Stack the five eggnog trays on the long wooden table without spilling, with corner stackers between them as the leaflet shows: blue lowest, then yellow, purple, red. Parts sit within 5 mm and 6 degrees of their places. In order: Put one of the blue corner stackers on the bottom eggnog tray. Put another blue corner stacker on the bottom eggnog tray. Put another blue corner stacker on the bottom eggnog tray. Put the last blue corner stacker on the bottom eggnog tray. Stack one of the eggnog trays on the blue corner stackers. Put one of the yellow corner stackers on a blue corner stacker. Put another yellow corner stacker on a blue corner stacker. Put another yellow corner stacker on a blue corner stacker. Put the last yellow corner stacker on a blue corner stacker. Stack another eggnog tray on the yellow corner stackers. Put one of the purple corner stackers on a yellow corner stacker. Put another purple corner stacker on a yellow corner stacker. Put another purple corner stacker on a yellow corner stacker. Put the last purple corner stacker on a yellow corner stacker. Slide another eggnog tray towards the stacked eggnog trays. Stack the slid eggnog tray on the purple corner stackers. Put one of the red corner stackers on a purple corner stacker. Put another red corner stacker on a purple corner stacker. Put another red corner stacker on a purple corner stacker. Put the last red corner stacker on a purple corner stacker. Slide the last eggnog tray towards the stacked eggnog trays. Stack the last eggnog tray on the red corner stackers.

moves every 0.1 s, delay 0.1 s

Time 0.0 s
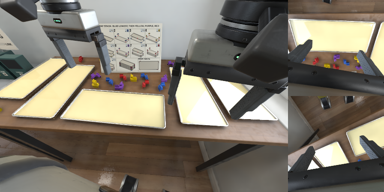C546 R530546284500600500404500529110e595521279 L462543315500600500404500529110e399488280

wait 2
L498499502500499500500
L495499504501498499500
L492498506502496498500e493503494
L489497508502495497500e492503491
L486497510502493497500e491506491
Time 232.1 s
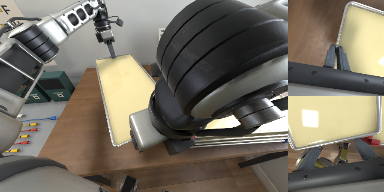C546 R509566277491598518591500542086e583511282 L461566383514599494541488410007e428528320

R522494516505496503500 L517496481496497498500
R524495516505496503500 L519496480496497497500
R526495516505496503500 L520496478496497497500
R527494516505495503500 L520496477496496497500
R529494516505495503500e533507469 L521496476496496497500
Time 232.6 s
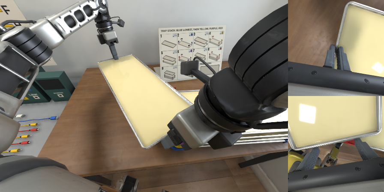C546 R526566279489598516585501553086e602517273 L465566378515599495552488415007e424529319

R530495517506494503500e531509467 L523495475497496496500e493499496
R531495517506494503500 L524495474497495496500
R532495517505493503500 L525495473497495496500
R533495517505493503500 L526496472497495496500
R534495517505492502500 L528495470497494496500
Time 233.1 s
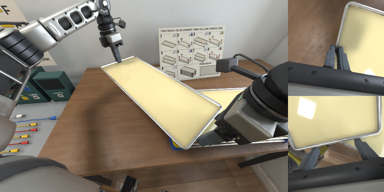C546 R548566283486598514574501567086e622525249 L471566369516599498566488426007e417530316

R535495518505492502500 L529495469497494496500
R535496518505491503500 L530495468497494496500
R535496518504490503500 L531496467497493496500
R535496518504490503500 L532496466497493496500
R533496518505490503500 L533496465497493495500
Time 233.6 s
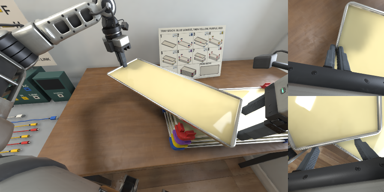C546 R570566287484598511562501579086e628530234 L478566359516599501578489439007e415531315

R532496518505489503500 L534495465497493495500
R531496519504489503500 L534495464498493495500
R529497518504489503500 L535495465498492495500
R526496518504489503500 L535496466498493495500
R523496518503489503500e499497504 L534495466498493495500
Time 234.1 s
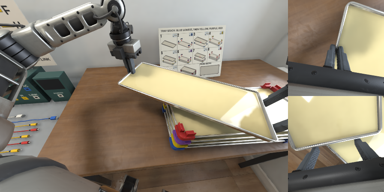C546 R593567294482598508544500590086e629532225 L489566345516599505589488456007e415530316

R521496518503489503500 L534495467498493494500
R519496518504489503500 L534495469498493494500
R516496517503489504500 L534495470499494495500
R514496516503489504500 L533495471499494495500
R512496515503490503500 L533495472499494494500
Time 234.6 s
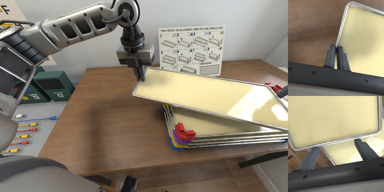C546 R611566300481598505527501596086e629532228 L500565332514599507595488473007e421529318

R510495515503490503500 L532495473499494494500
R508495515503490504500 L532495475499495494500
R506496514502490504500 L531495477499495494500e521493505
R504496514502491503500 L530495478499495494500
R503495513502491503500 L529494479499495494500
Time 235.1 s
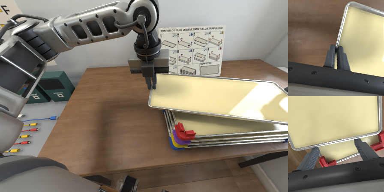C546 R624567306480598502513501599086e628531234 L509566321514599509598488487007e430527321

R502495512502491504500 L529495480499496494500
R500496512502492504500 L528495482500496494500
R499496511502492504500 L527495484500496494500
R497495510502492504500 L526494485500497494500
R496495510501493504500 L525494486500497494500
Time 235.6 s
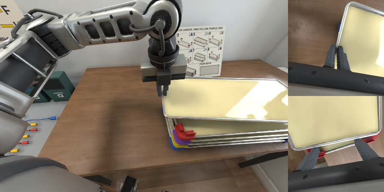C546 R634567310480598500503500600086e626530241 L518566313513599510599488497007e440524323

R495496509501493504500 L524494487500497494500
R494496508501494504500 L523495489500497493500
R493495508501494504500 L522495490500498493500
R491495507501494504500 L520494492500498494500
R490495507501495504500 L519494493
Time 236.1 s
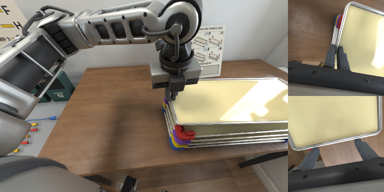C546 R639567312481598499496500600086e623529247 L523566308512599511599487504007e448523323

R489496506501495504500 L519494494500499494500
R489495506501495504500 L518495494500499494500
R488495505 L516495496
R487495505501496504500 L515494497500500494500
L515494498500500494500
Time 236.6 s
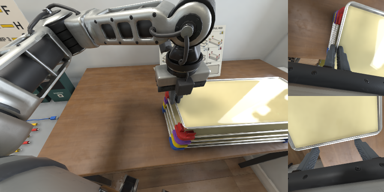C546 R642567313481598498493500600086e622528250 L526566305512599511599488507007e452522323

R486496504501496505500 L514494498
R485496504
L513495499501500494500
hold
hold
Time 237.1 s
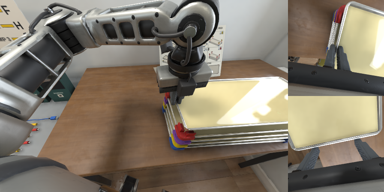C546 R642567314481598499492500600086e621528251 L526566304511599511599488508007e453522323

R484496503500497504500
L512495501
R483498502 L512496501
R483499502 L513498500
R483501502 L513499500
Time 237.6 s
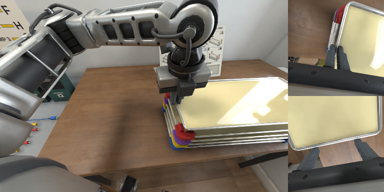C546 R642567313481598499492500600086e622528251 L526566305511599511599488508007e453522323

R483501503 L513500500
R483502503 L513501501
R483501503 L513500501
R483501503 L513499501
R483500503 L513498500
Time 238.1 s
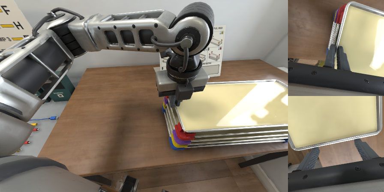C546 R642570313481598499492500600086e622530250 L526569305511599511599488508007e452524323

R483499503 L513498500
R483499502 L513497500
L513496500
L513496500
hold
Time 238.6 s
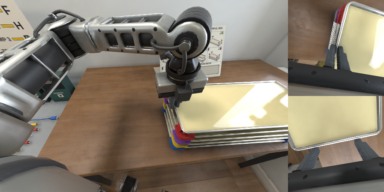C546 R642571313481598499492500600086e622530249 L526570305511599511599488508007e452524323

hold
R486498503500497504504 L511497500500500495500
R488499502500497503500 L510497500
R492499502500498502500 L507498500500500497500
R495499501500499502500 L504498500500500498500
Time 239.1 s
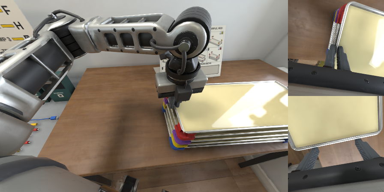C546 R642571313481598499492500600088e622530250 L526570305512599511599487508007e452524323

R498500501500499501500 L502499500500500499500
R501500500500500500500 L500499500500500500514
hold
R501500500 L500500500
hold
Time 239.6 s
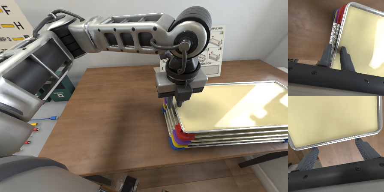C546 R642571313482598499493500600090e622530250 L526570305512599511599487508021e452524323

R500499500
R502498500 L500498500
R504496500 L500496499
R504491500 L499491499
R502487500 L498487498500500501500
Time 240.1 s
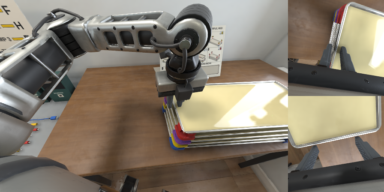C546 R644570313481598499493500600090e622530251 L526569305512599511599487508021e452524323

R502484500 L497484498500500503500
R503483500 L497483498500499506500
R502486500 L498486500500499508500
R500491500 L498490500499499508500e510483495
R500496500 L498496500499499505500e505487496
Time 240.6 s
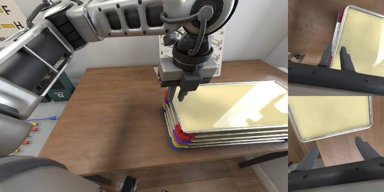C546 R645562313481598499492500600090e620526253 L525561304502599511600497509021e456518322

L499499500500500502500
L500500500
hold
R499500500 L500499500
R496498500500498500500 L500495500
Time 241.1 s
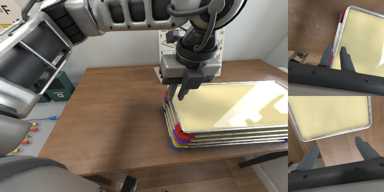C546 R644561313481598498492500600090e620525254 L524560304499599510600500509021e457515321

R490496500500495500500 L500489500
R477491499500490500500 L500479500e498480494
R464487498500484500500e506495488 L500472500e498473491
R455483497500480500500e504488489 L500476500
R452482497500478501500e501483492 L500485500
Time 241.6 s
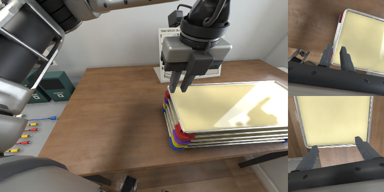C546 R632557313483598495473500596090e622524250 L524550304499599511600500509021e456508319

R454483498500479501500e498479496
R459485498500482501500e496480499 L500499500
R472489499500488501500e495483500
R485494500500493500500
R494497500
